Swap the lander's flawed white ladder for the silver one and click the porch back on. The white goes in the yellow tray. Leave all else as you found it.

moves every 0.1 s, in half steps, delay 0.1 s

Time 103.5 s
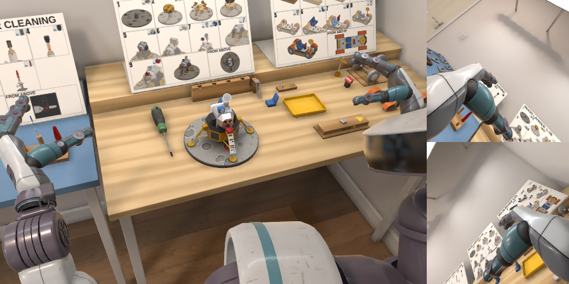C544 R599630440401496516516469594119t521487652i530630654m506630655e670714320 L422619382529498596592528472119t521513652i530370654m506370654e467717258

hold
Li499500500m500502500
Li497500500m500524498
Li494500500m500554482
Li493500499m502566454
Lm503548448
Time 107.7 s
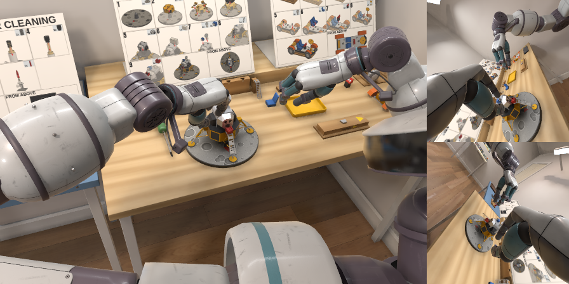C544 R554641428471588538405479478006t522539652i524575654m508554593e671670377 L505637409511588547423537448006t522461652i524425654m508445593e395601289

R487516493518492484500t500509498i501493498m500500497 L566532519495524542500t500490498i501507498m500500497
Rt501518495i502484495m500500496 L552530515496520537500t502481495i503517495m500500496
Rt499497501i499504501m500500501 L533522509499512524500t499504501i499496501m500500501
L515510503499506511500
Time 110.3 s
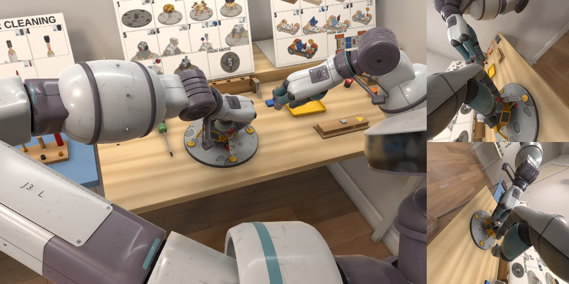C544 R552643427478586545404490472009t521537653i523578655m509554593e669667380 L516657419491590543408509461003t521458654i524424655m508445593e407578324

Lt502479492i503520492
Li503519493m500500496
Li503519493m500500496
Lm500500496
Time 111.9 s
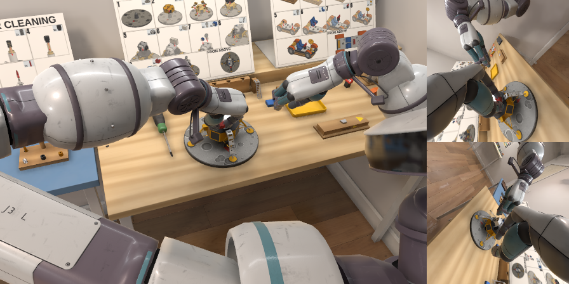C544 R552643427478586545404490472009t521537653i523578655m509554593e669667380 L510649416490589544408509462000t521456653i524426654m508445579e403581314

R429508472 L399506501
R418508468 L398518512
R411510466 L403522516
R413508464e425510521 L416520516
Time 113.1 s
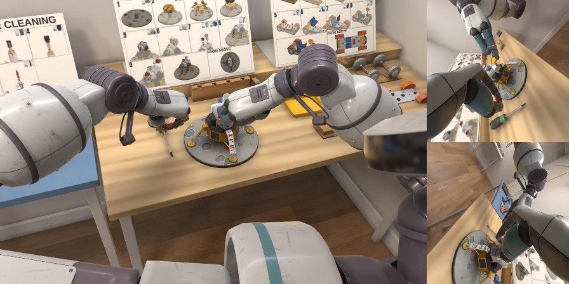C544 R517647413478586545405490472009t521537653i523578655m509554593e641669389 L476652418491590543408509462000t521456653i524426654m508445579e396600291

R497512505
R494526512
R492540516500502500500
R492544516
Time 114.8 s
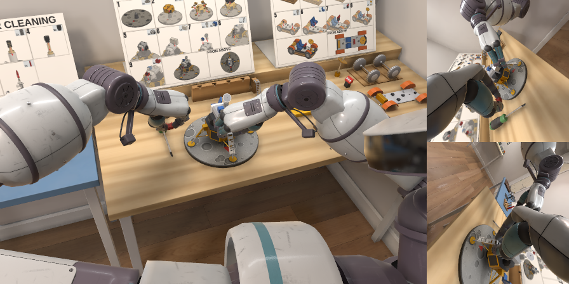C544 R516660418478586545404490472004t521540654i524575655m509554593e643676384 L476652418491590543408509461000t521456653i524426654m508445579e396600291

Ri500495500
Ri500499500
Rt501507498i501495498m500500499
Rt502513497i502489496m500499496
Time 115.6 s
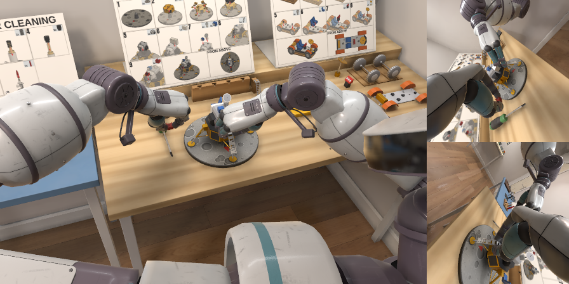C544 R515660418478586545404490472001t521541653i525570654m509554588e643676384 L476652418491590543408509461000t521456653i524426654m508445579e395600291

Rm500500496
Rm500500496
hold
Rm500500496
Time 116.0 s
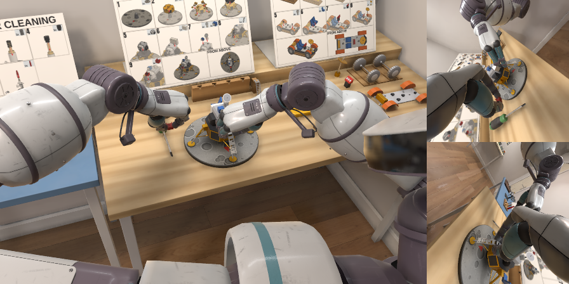C544 R515660418478586545404490472001t521541653i525570654m509554583e643676384 L476652418491590543408509461000t521456653i524426654m508445579e395600291

R500496500
R500490500
R503480500t503515496m500502499
R508472501
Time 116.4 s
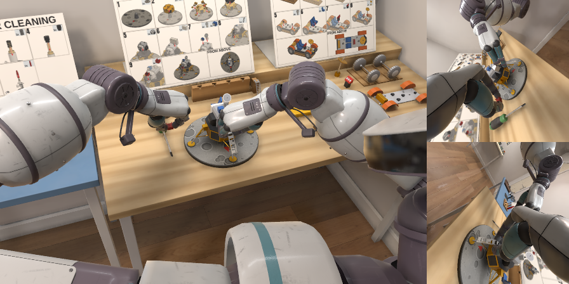C544 R515660418478586545404490472001t521541652i525570654m509554580e643676385 L476653418491590543408509461000t521456653i524426654m508445579e395600291

R525468506499500498500
R544468514
R566472529497500500500
R585478542496500498500
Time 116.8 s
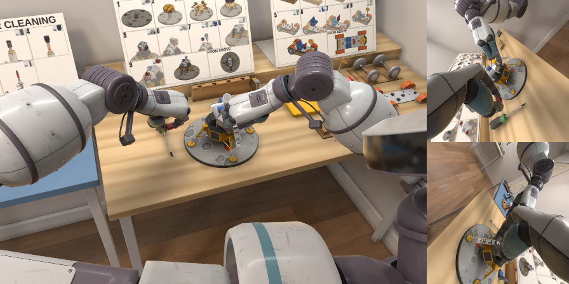C544 R520654419479587545404491472002t521541653i525570654m509556579e645672386 L476653418491590543408509461000t521456653i524426654m508445579e395600291

R596490557
R598498565496500498500
R595506575493500498500
R590506581
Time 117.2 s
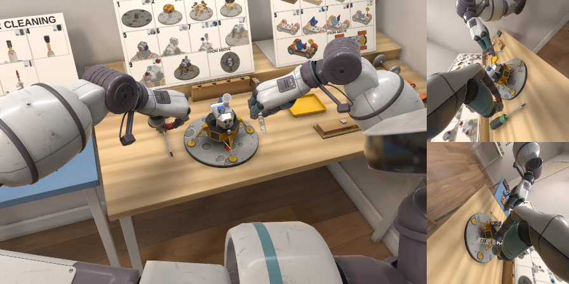C544 R535651427479588544404491472002t521541653i525570654m509556579e658669384 L476652418491590544408509462000t521456653i524426654m508445579e395601291

R584506586496500498500
R581504589496500498500
R579502590495500497500
R581500592
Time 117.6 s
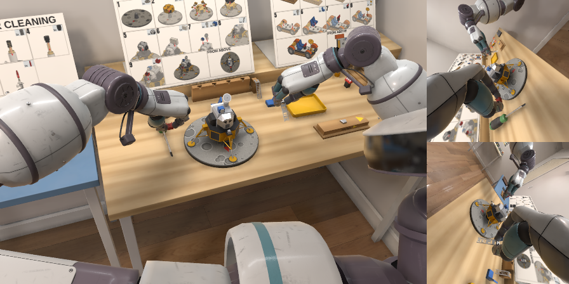C544 R555652446479589540404490472002t521541653i525570654m509556579e667666382 L476652418491590543408509461000t521456653i524426654m508445579e395601291

R579506590496500498500
R578514586496502498500
R567524575498502497500t504516495
R556532560498502497500
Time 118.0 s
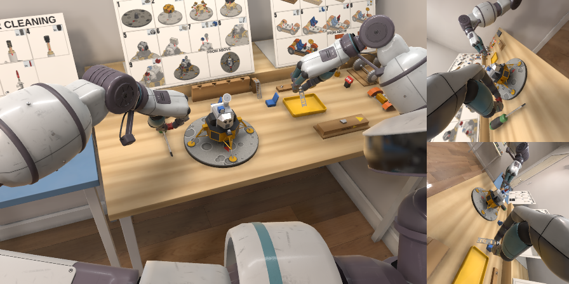C544 R571653464480591536404490472002t521541653i525570654m509556579e669661383 L476652418491590543408509461000t521456653i524426654m508445579e395600291

R536534543
R521530527
R507520512500500497500
L500500500
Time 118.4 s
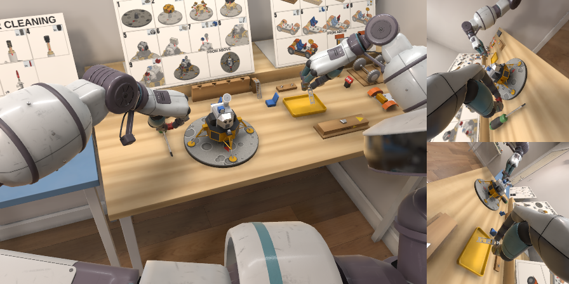C544 R579660473481592535404491473002t522541653i525570654m509556579e670661384 L476653418491590543408509461000t521456653i524426654m508445579e395600291

hold
hold
hold
R500512500t503513496i501488496
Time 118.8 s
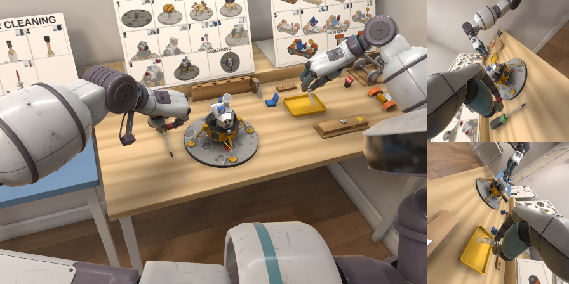C544 R580661474482592535404492473002t522541653i525570654m509556579e670661384 L476652418491590543408509461000t521456653i524426654m508445579e396600291

R498524501t503511497i501490497
R498536504t503510498i501492498 Lt504481493m500500499
R497536505t502508498
R498536507i501492497
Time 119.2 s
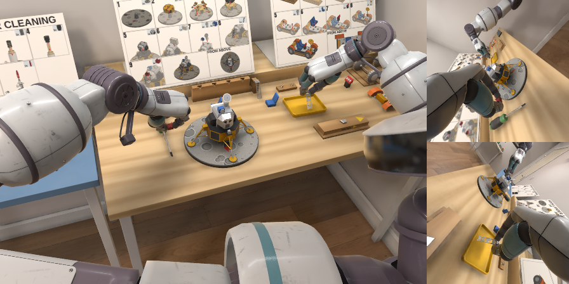C544 R579666474482592535404492473002t523541653i525571655m509556579e669662383 L476653418491590543408509461000t521456653i524426654m508445579e396600291

R497532510t501507498i501492497
R496530514i501493498
R493526513t501507498
R494520512
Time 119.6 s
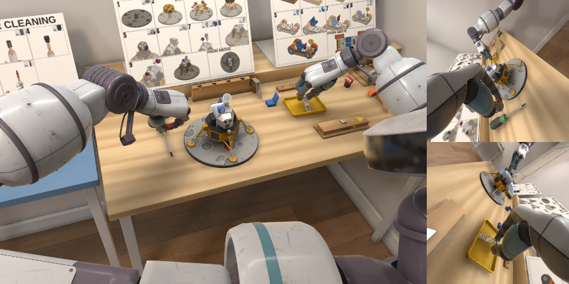C544 R579672476482592535404492473003t523541653i525571655m509556579e668665382 L476652418491590543408509461000t522456653i524426654m509445579e396600291

R496514508t500505499i500495498
R498508504t500501500i500498500
Rt500499500i500501500
hold
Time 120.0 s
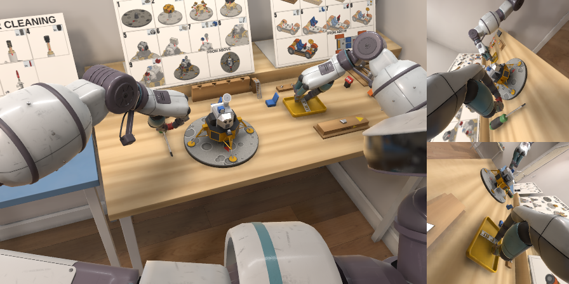C544 R578675478482592535404492473004t523540653i524572655m509556579e667666382 L476652418491590543408509461000t522456653i524426654m509445579e396600291

Rt500499500
Rt500499500i500501500
Rt501497500i500503500
Rt501496500i500504500
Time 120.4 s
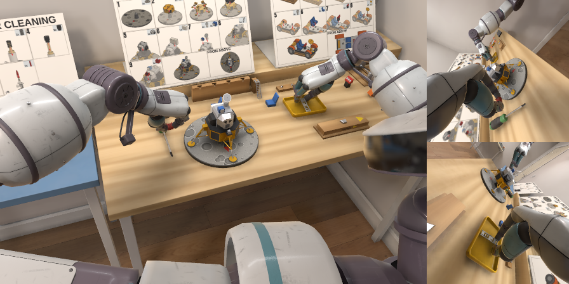C544 R578675478482592535404492473006t522538653i524573655m509556579e667666382 L476653418491590543408509461000t522456653i524426654m509445579e396600291

Ri500503500
hold
hold
Rt500499500
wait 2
R500488500
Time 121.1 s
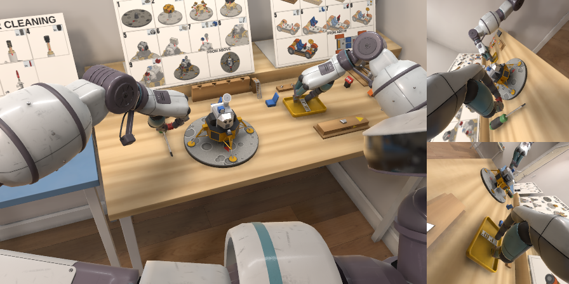C544 R578675478482592535404492473011t523535653i524577655m509556579e667666382 L476653418491590543408509461000t522456653i524426654m509445579e396600291

R494474499501500502500
R478458502t499501500i499501500m500500502
R458452505504500502500t499502500i499502500m500498508
R434448514507500502500m500499505
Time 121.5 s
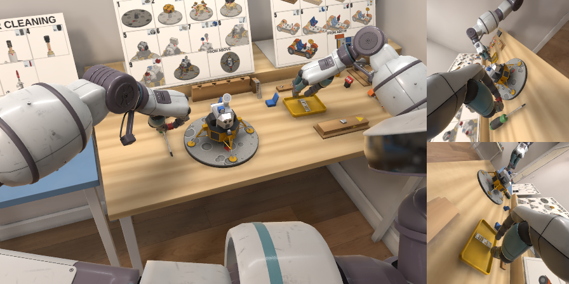C544 R575669478481591536404491473011t523535653i524577655m509556580e666664384 L476652418491590543408509461000t522456653i524426654m509445579e396600291

R416450523510500503500m500499508
R401456530510500503500t499501500m500500506
R397464534510500503500m500500507
R404480530508500504500m500500503 Lt502481494i503520493
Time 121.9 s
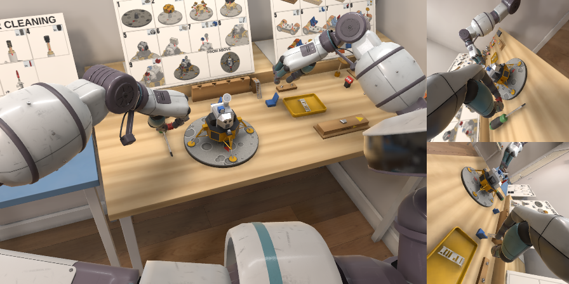C544 R558659483480589541404491472009t522537653i524579655m509554590e655660390 L476652418491590543408509461000t522456653i524426654m509445579e396600291

R422494527508500504500m500500502
R446506522
R467512516506500501500
R483510508
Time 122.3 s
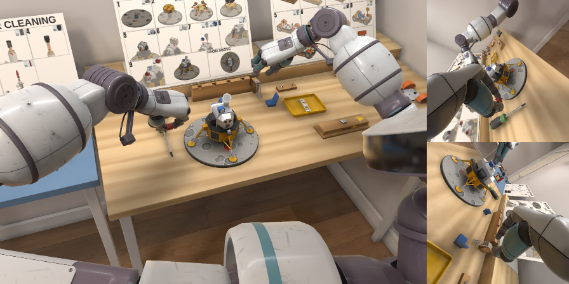C544 R544658488479587544405491472009t521537653i524579655m509554592e642657395 L476653418491590543408509461001t521456653i524426654m509445578e396600291

hold
hold
hold
hold
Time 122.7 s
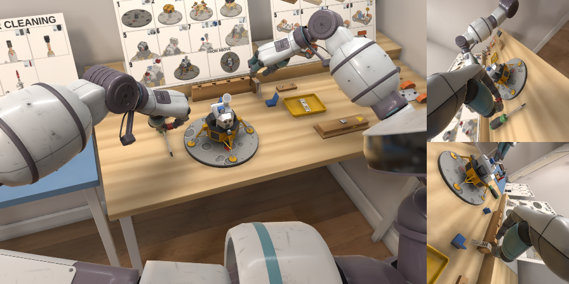C544 R543659489478586545405491471009t521537653i524579655m509554593e641657395 L476652418491590543408509461001t521456653i524426654m509445578e396600291

R500510500
R498520501500502500500
R498528501
R498526501500502500500e505510493
R497524502e505508493
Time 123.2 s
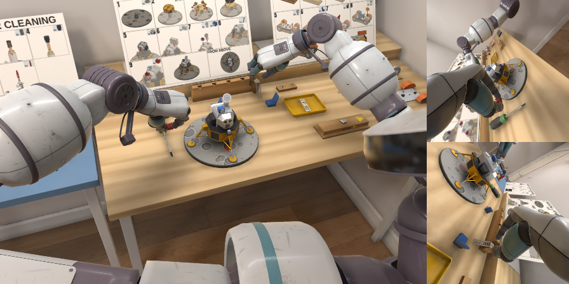C544 R542662489479586546404491472009t521537653i524579655m509554593e641659394 L476653418491590543408509461001t521456653i524426654m509445578e396600291

R498522504
R498520504
R500514503
R498508501
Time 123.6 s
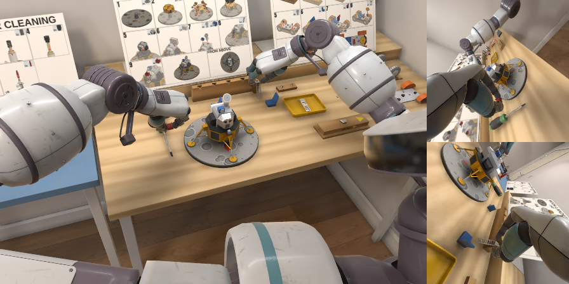C544 R542667489479587546404491473009t521537653i524579655m509554593e641660394 L476653418491590543408509461001t521456653i524426654m509445578e396600291

hold
hold
Ri500497500
Rt500504500i500494500
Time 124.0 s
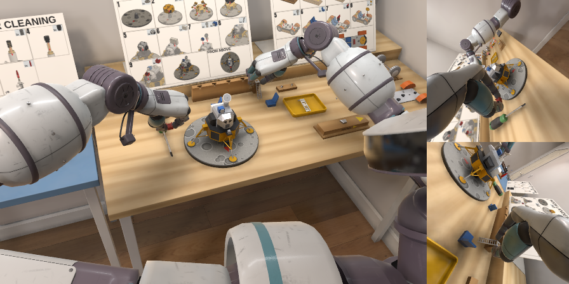C544 R542668490479586546404491473009t521537653i524579655m509554593e641661393 L476652418491590543408509461001t521456653i524426654m509445578e396600291

hold
Ri501494500
Rt500501500i501494500
Rt500504499i501493498m500500499
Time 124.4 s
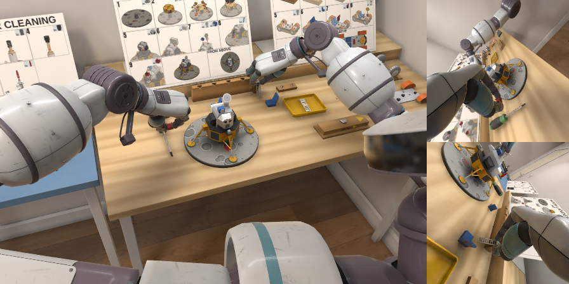C544 R542668490479586546404491473003t521540653i524573656m509554593e641661393 L476652418491590543408509461001t521456653i524426654m509445578e396600291

Rt501511497i502488496m500500496
Rt502516495i503484493
Rt502516495m500500496
Rt502517495i503484494m500500496
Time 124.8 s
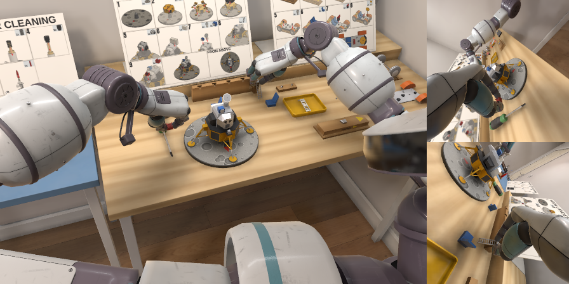C544 R542668490479586546404491473001t521541653i525571655m509554589e641661393 L476653418491590543408509461001t521456653i524426654m509445578e395600291

Rm500500496
Rm500500496
Ri502483494m500500496
hold
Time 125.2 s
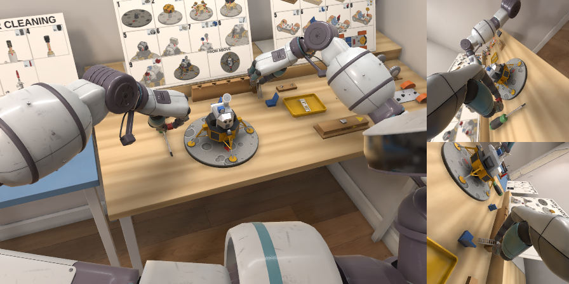C544 R542668490479586546404491473000t521542653i525571655m509554584e641661393 L476653418491590543408509461001t521456653i524426654m509445578e396600291

R500498500m500500496
R500492500
R501482494
R499472486t503516495m500501499
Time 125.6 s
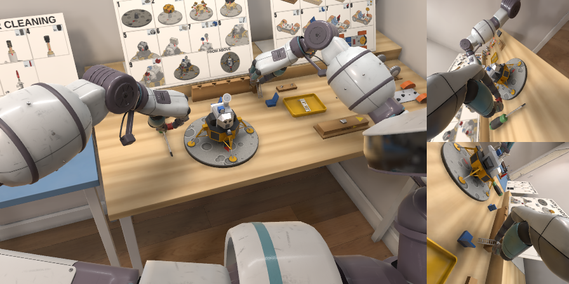C544 R542667490479586546404491473000t521542653i525571655m509554580e641660394 L476653418491590543408509461001t521456653i524426654m509445578e396600291

R496460470501502502500
R494452451
R490448429
R487452413497500500500
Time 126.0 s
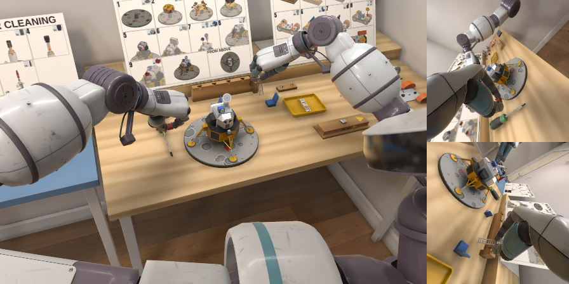C544 R541659482479586547404491474001t521542653i525571655m509555579e643660393 L476653418491590543408509461001t521456653i524426654m509445578e396600291

R486456402
R486462396
R488466395
R489470393498500501500
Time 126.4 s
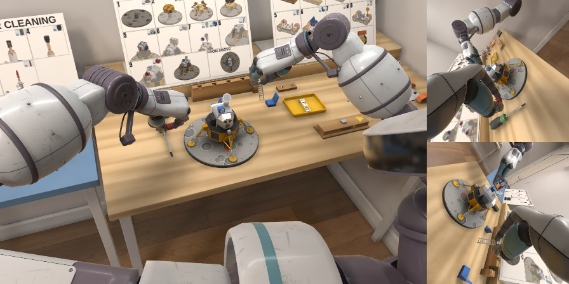C544 R539650463479586546404491474001t521542653i525571655m509555579e649662391 L476653418491590543408509461001t521456653i524426654m509445578e395600291

R490472391e524508489
R490474391
R484478393 Lt504480493i503519493
R475486395497500500500
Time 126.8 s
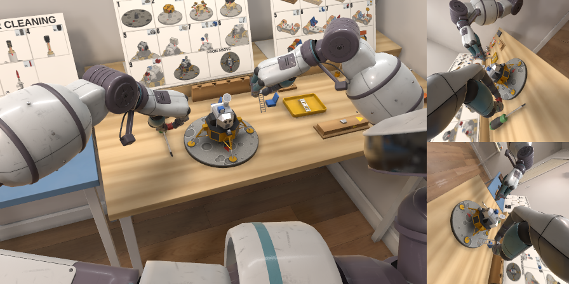C544 R537644441479586547404491474001t521542653i525571655m509555579e654664388 L476653418491590543408509462001t521456653i524426654m509445578e396600291

R460498401t504516495
R444508414
R434520430498500501500
R432534449
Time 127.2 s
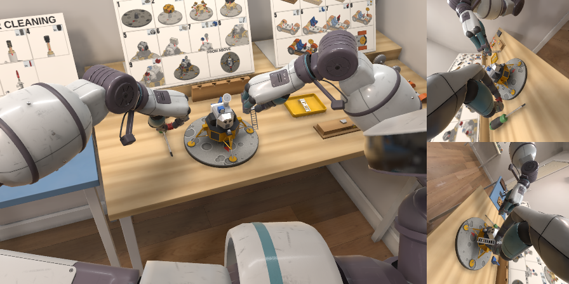C544 R528644422480586546404491475001t522542653i525571655m509555579e651667388 L476652418491590543408509461001t522456653i524426654m509445578e395600291

R438544470
R453548486500500500500
R471544495
R487534503
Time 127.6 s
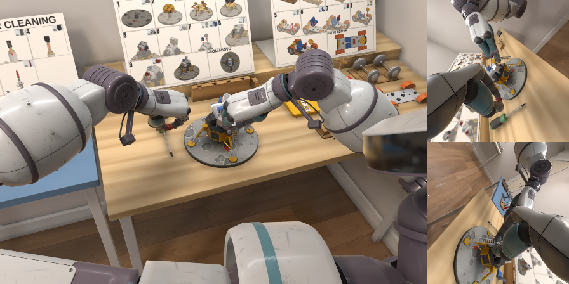C544 R517653417480586546403491476001t522542653i525571655m509555579e643671387 L476653418491590543408509461001t522456653i524426654m509445578e396600291

R495522504
hold
hold
hold
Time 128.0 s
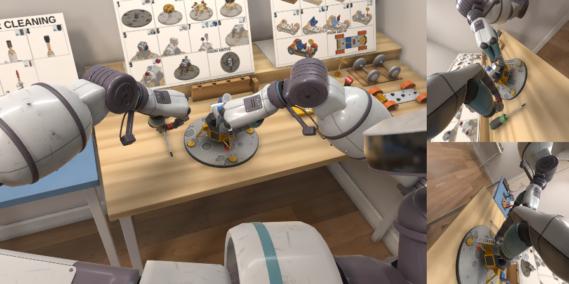C544 R516657417480586546404490475001t522542653i525571655m509555579e642674386 L476652418491590543408509461001t522456653i524426654m509445578e396600291

hold
R500500500
R496502498502496499500
R496506498
hold
R500506500
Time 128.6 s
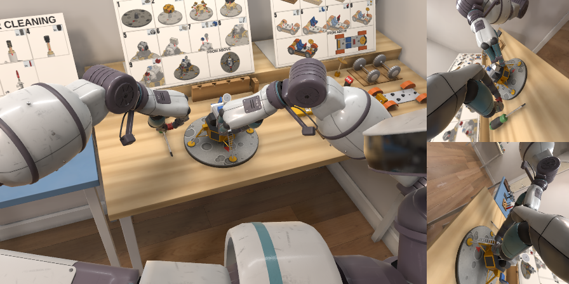C544 R515657417479586546404491474001t522542653i525571655m509555579e642674386 L476653418491590543408509461001t522456653i524426654m509445578e396600291

R500504500
R502506499
R503504500
hold
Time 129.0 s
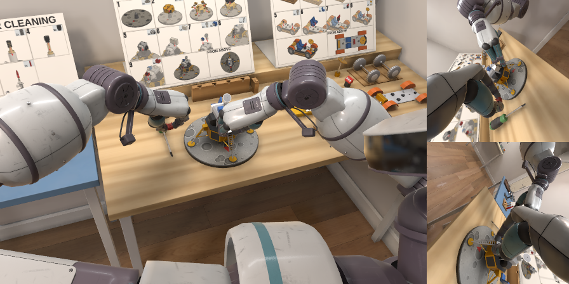C544 R515658417479586546404491474001t522542653i525571655m509555579e642674385 L476652418491590543408509461001t522456653i524426654m509445578e396600291

R504502502
R504502502
R505502503
hold
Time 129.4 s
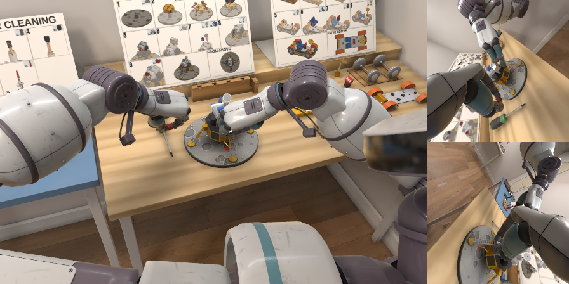C544 R516658417479586546404491473001t522542653i525571655m509555579e643675385 L476653418491590543408509461001t522456653i524426654m509445578e396600291

R500502503
R498502501499500498500
R497502502
R497500502497498500500
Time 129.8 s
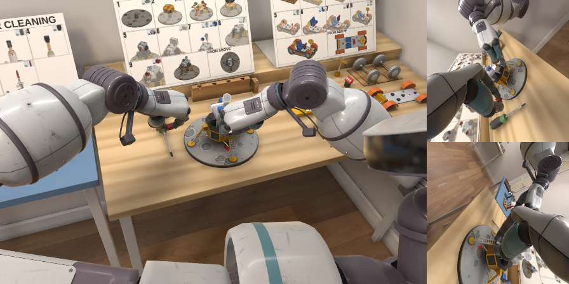C544 R516659417480586546404491473001t522542653i525571655m509555579e643675385 L476653418491590543408509461001t522456653i524426654m509445578e396600291

R497500502496500498500
R498502504496500498500
R498504504496500498500
R500506503494500499500
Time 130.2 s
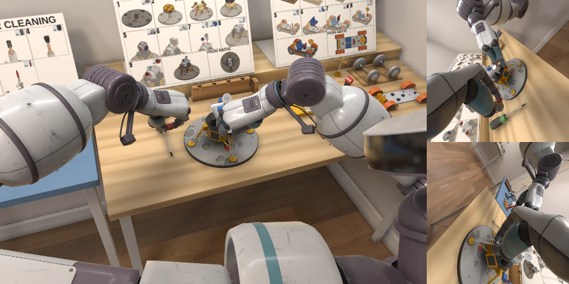C544 R516659418480588544404492473001t523542653i525571655m509555579e642674386 L476652418491590543408509461001t522456653i524426654m509445578e396600291

hold
R500504500
R500504497
hold
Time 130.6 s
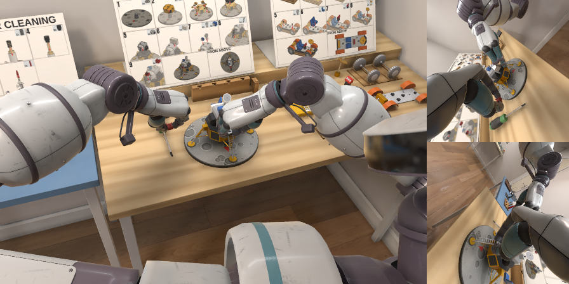C544 R516660417481589542404491474001t523542653i525571655m509555579e642674386 L476652418491590543408509461001t522456653i524426654m509445578e396600291

R500504500
R500502500503500500500
hold
R500502500
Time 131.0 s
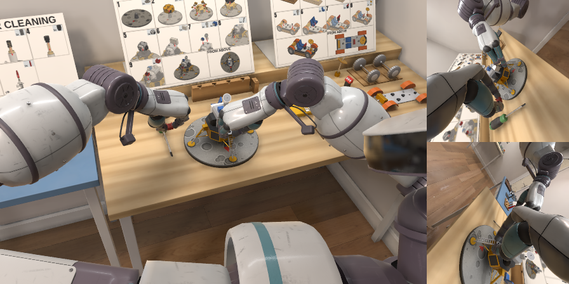C544 R516660417480588543404492474001t523542653i525571655m509555579e642674386 L476652418491590543408509461001t522456653i524426654m509445578e395600291

R500502500
hold
hold
Rt502512497i501488496
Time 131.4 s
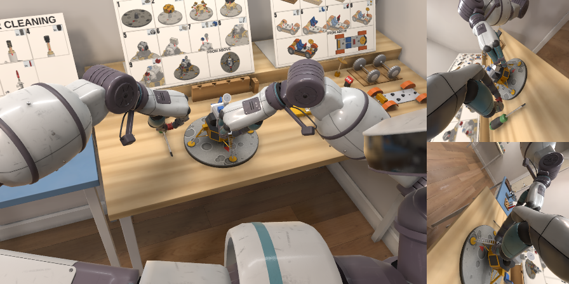C544 R516660417480588543404492474001t522542653i525571655m509555579e642674385 L476652418491590543408509461001t522456653i524426654m509445578e396600291

Rt501504499i501496499
Rt500499500i501500500
Ri500501500
Rt500499500
Ri499501500
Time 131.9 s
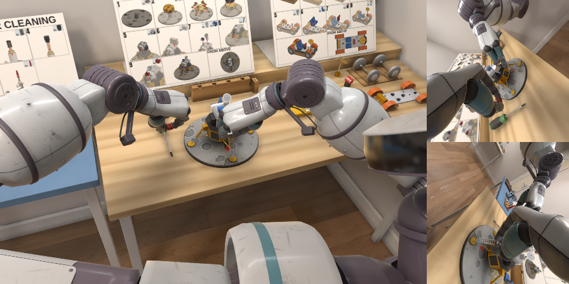C544 R516660417480588543404492474004t522540653i525573655m509555579e642674385 L476652418491590543408509461001t522456653i524426654m509445578e396600291

Rt500497500i500503500
Rt501496500i500504500
hold
Rt500499500i499504500m500501504
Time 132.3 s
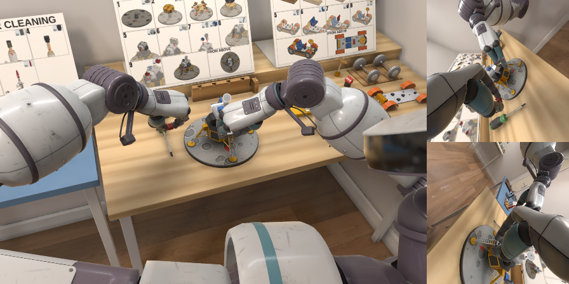C544 R516660417480588543404492474007t522538653i524575655m509555579e642674385 L476653418491590543408509461001t522456653i524426654m509445578e396600291

R500498500t499501500m500499505
R502490499m500499510
R505480496
R515468493m500501505
